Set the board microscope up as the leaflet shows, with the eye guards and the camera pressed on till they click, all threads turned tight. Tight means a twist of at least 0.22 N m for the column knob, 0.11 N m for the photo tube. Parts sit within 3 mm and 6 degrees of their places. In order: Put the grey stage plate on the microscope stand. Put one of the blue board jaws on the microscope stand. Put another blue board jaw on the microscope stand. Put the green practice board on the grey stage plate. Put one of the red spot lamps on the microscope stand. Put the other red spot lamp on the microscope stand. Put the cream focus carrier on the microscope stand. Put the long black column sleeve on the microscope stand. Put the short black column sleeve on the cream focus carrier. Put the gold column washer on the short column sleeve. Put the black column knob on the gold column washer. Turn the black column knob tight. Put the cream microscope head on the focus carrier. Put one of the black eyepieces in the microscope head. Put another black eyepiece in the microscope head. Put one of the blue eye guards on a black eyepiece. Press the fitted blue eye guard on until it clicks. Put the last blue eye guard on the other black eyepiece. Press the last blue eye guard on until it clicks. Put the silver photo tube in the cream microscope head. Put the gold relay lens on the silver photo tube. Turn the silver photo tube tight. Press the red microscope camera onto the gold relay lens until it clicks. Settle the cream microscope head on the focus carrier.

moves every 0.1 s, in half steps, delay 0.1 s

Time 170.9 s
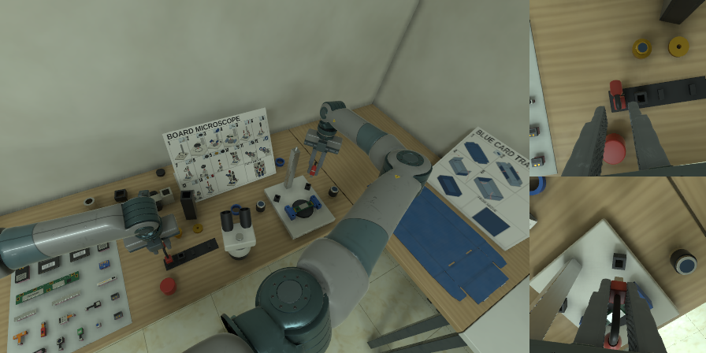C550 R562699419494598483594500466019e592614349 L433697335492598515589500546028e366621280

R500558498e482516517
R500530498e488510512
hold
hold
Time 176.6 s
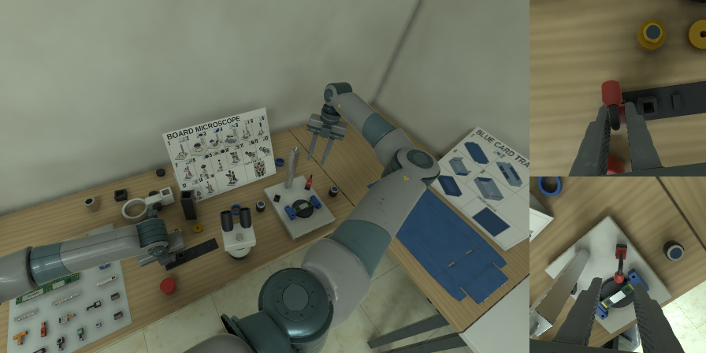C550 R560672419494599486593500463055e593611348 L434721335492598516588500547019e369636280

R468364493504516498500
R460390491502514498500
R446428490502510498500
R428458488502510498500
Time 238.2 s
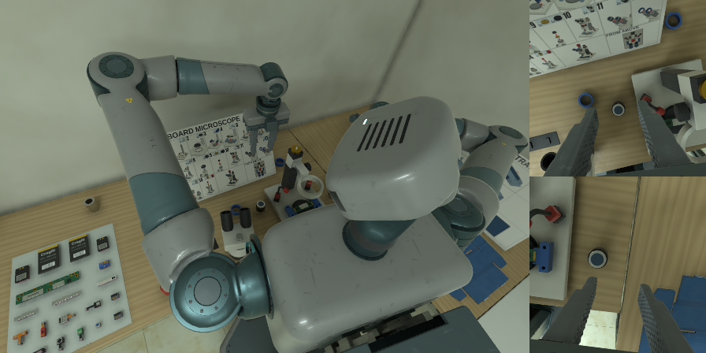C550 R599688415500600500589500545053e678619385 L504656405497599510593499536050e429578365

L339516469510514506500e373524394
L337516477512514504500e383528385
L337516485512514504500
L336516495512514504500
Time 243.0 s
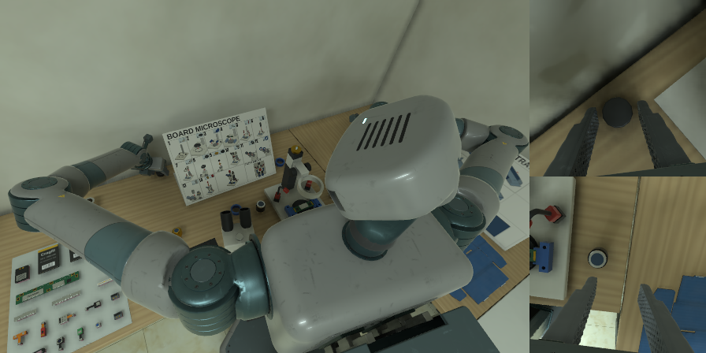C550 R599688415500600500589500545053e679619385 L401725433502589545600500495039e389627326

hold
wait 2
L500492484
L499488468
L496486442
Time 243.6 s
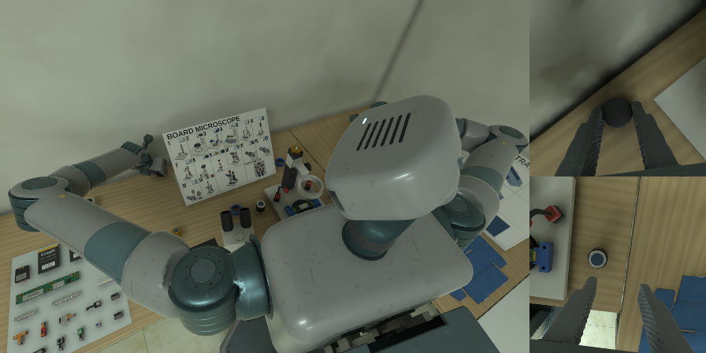C550 R599688415500600500589500545053e679619385 L402725433502589545600500495036e388627326

L498488424e472484439
L497496416e472484435
L498502420
L498508438
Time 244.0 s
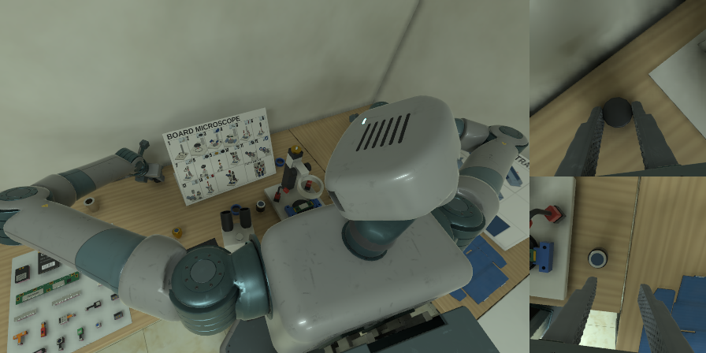C550 R599688415500600500589500545053e679619385 L401723420502589546600500496036e383624314

L499510458
L501508476
hold
hold
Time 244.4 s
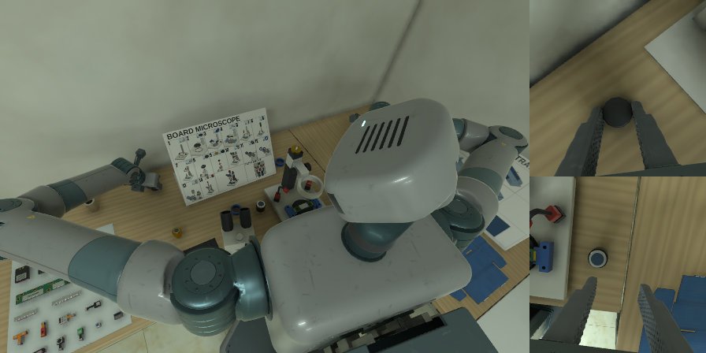C550 R599688415500600500589500545053e679619385 L401725413502589545600500495036e382624310

L500498498500500500512
hold
hold
hold
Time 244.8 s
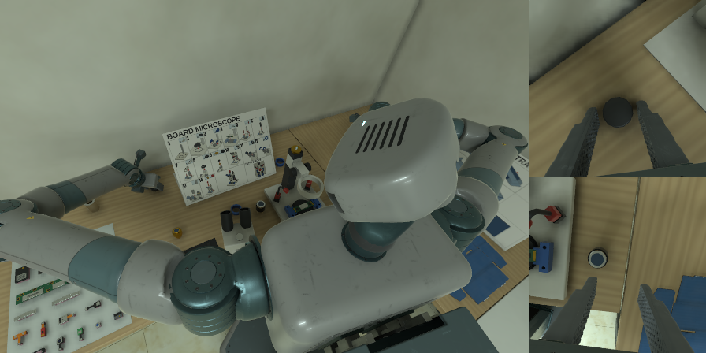C550 R599688415500600500589500545053e679619385 L400725413502589545600500495049e381624309

L502498498498500500500
L500500498488500500500
L500502498474500503500
L502502500464500503500
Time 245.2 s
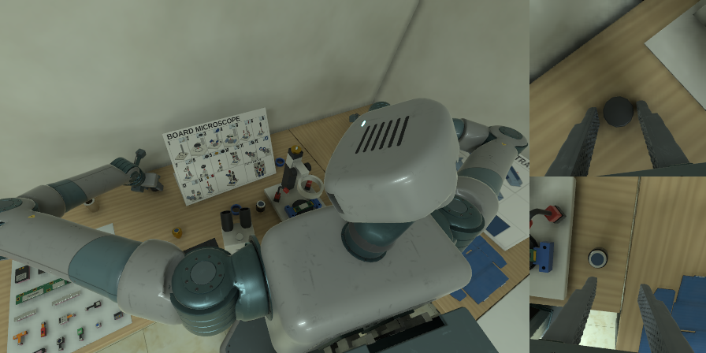C550 R599688415501600500589500545053e679619385 L400725413502591542600500495049e382624310

L504502500460500503500
L502500500460500501500
L502500498460500501500
L502500498460500501500
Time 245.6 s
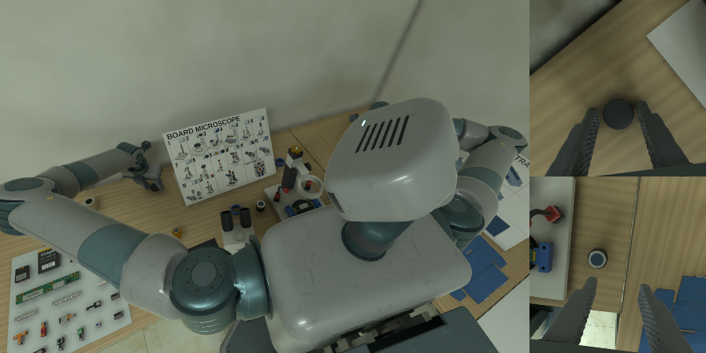C550 R599688415501600500589500545053e678619385 L400726413501598521600500495049e386622322

L502500498462500501500
L502500498474500501500
Le521498535
L500498496496500502500
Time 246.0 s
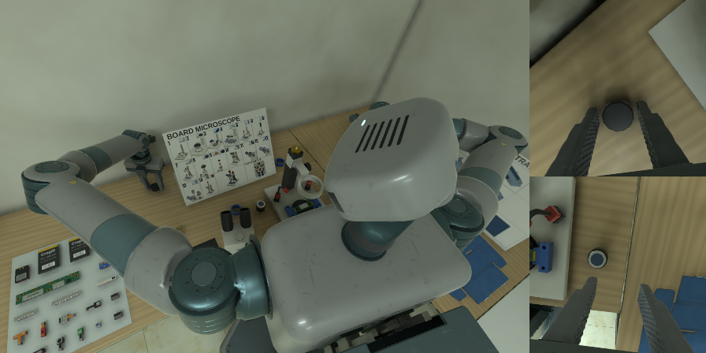C550 R599688415500600500589500545053e679619385 L401727413501600501600499495049e392623334

hold
hold
hold
L502500500
L502500500500500500460
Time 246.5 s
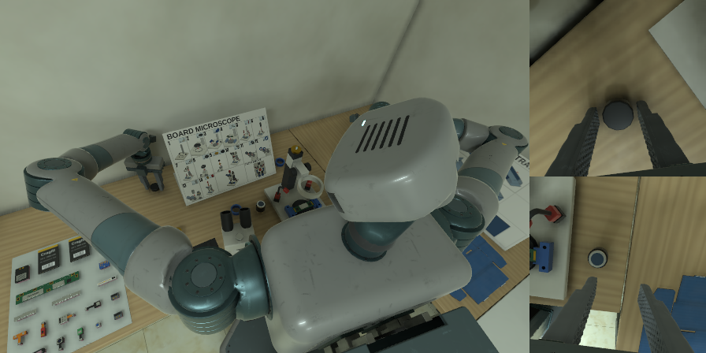C550 R599688415500600500589500545053e679619385 L401726413500600500600500495049e393622336

L502498498500500500460
L502498498500500500460
L500498498500500500490
L500498498500500500490
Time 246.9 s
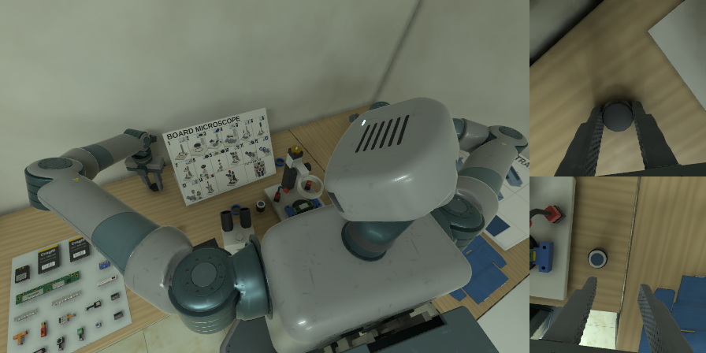C550 R599688415500600500589500545053e679619385 L401727413500600500600500495037e393622336

L500498498500500500490
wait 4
L502478498
L502454498
L500416498
L500386498
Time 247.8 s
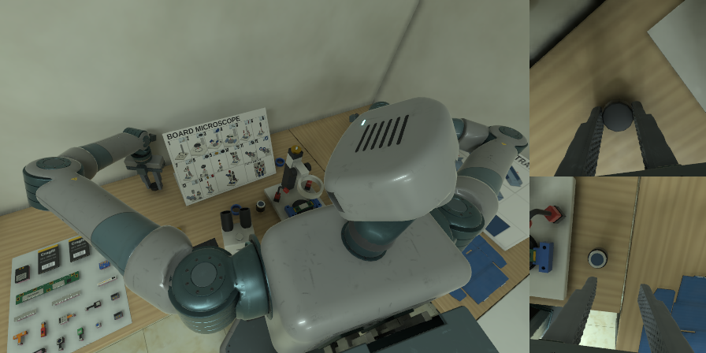C550 R599688415500600500589500545053e679619385 L401724413500600500600500495037e393620336

Re496500504 L502362496e487432482
L504346496e492424484
L504338496e493424482
L504336496e498428486
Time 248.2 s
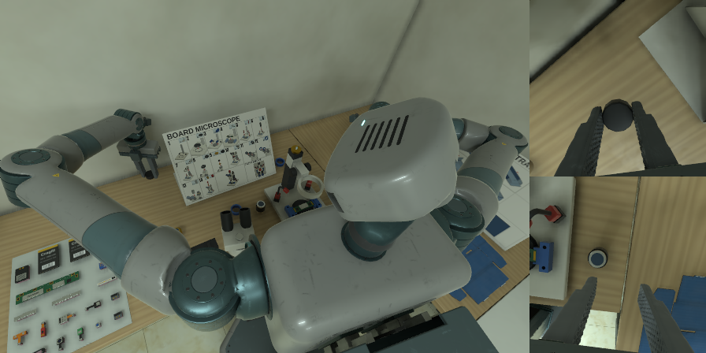C550 R599688415501600500589500545053e679619385 L401703413500600501600500496037e390610332

L506336496e502428488
L508336494e506428492
L512336492e508432492
L516336492e514428498
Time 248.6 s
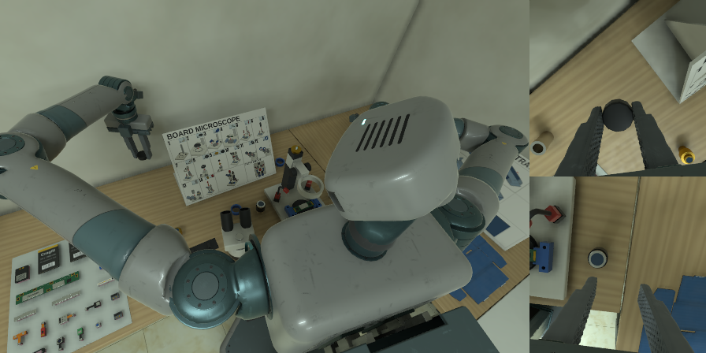C550 R599688415500600500589500545053e679619385 L402675413500600500600500495037e389597328

L520340489
L526350487
L532376483
L539404481
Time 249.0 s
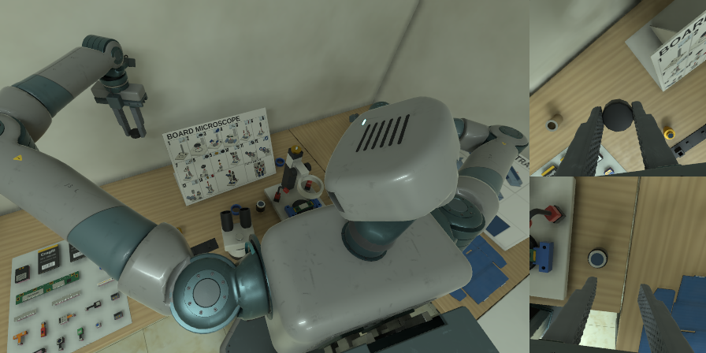C550 R599688415500600500589500545053e679619385 L405648411500600500600500496037e391585327

L557434474500498500500e510464498
L577454468500496500500e508470496
L605460459500488500500e512464498
L629458454500482498500e516464504
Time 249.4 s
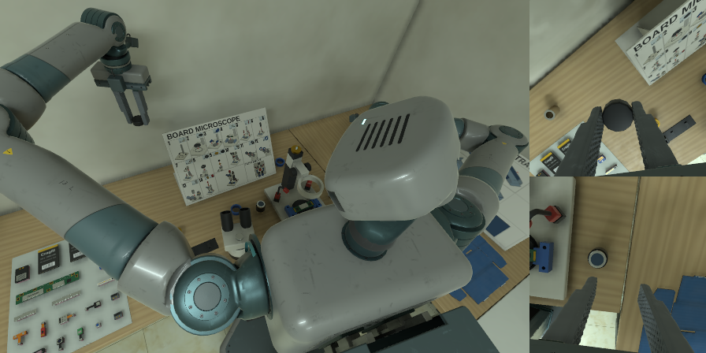C550 R599688415500600500589500545053e679619385 L414634408499600500600501497037e393578325

L643452456500474498500e526456515
L651450459498470498500e535450525
L653450467498466498500e547444537
L655450473498466498500e557440544
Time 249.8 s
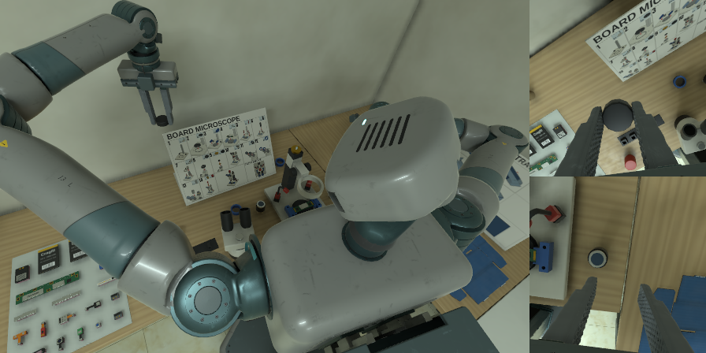C550 R599688415500600500589500545053e679619385 L436627401499600501600501510037e396571326

L658450483500466498500e570438552
L658448489500466498500e580434556
L656448497500466498500e590434559
R500498498 L656448505500466498500e600436561
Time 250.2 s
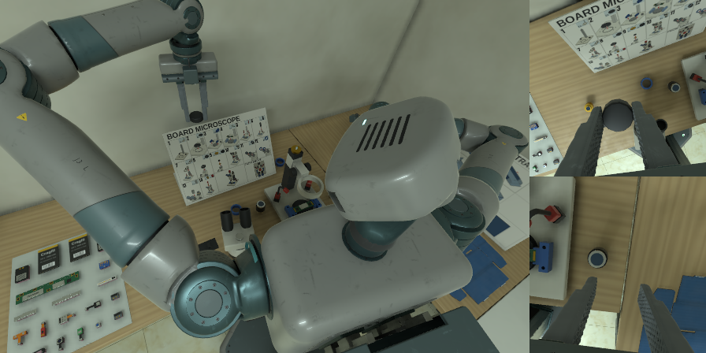C550 R599688415501600500589500545053e679619385 L462619398499600500596501529037e407560334

L654448513500464498500e610440563
L653448521500464498500e620442560
L651448529500466498500e628448558
L649450536502466498500e636454556
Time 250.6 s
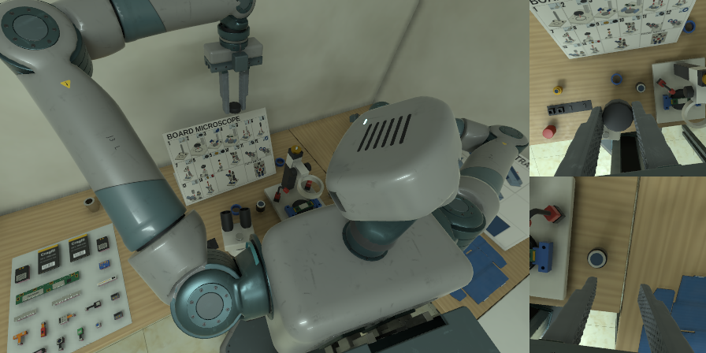C550 R599688415500600500589500545053e678619385 L489610400499600500587501549037e425548344

L647450544502466498500e642464554
L643452548502466498500e646472550
L632454550502468498500e643482546
L618462550502472500500e635492540
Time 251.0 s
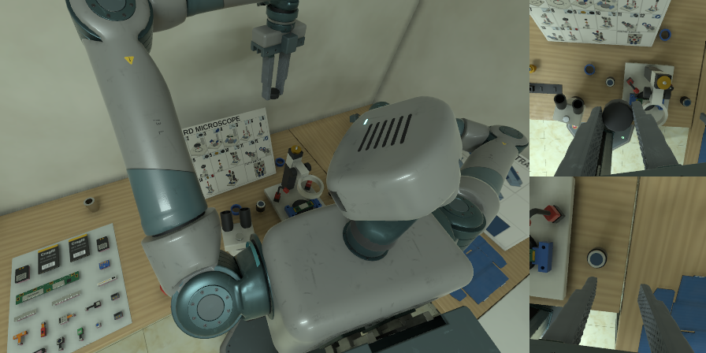C550 R599688415500600500589500545053e678619385 L515601407500600499576501565037e450541353

L591474543502478500500e611502533
L569494532502482500500
L549530525502482498500
L537566519502480498500
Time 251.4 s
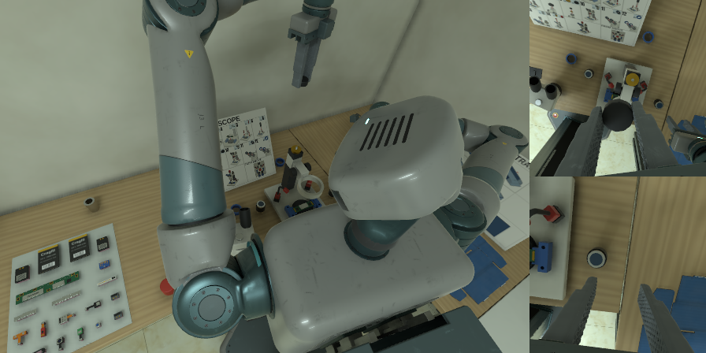C550 R600688415500600500589500545053e678619385 L533597415500600499565501576037e470540358

L526608515500474498500e515536532
L520636511500470500500
L516652506500468500500
L512658502502468500500e503552538
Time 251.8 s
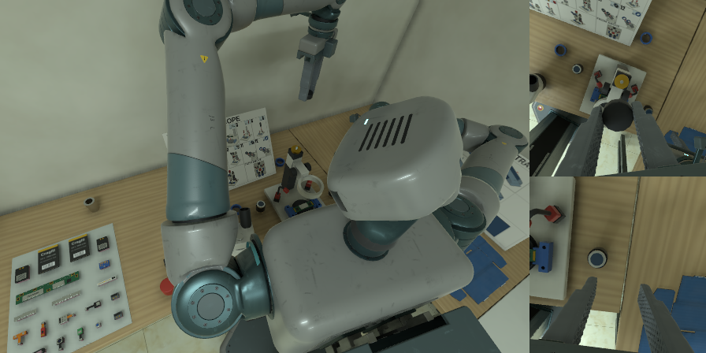C550 R599688415500600500589500545053e678619385 L538612419500600499554500584037e473545363

L508660500502470500500e503552536
L504656498502472498500e507556538
L500640498500480498500e507554536
L500620498500486498500e507552532
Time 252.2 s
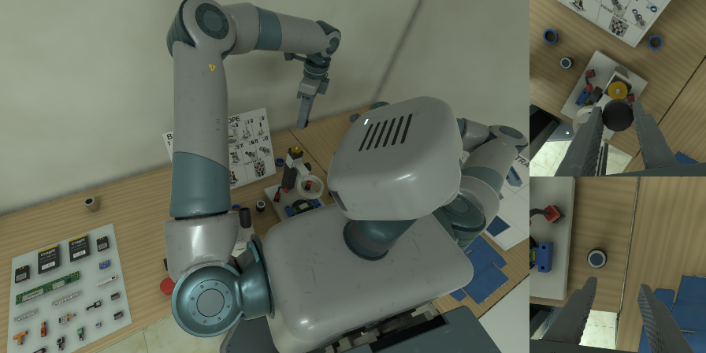C550 R599688415500600500589500545053e678619385 L540640420500600500537500593037e474553369

L498588498
L500562496
L498532496
hold
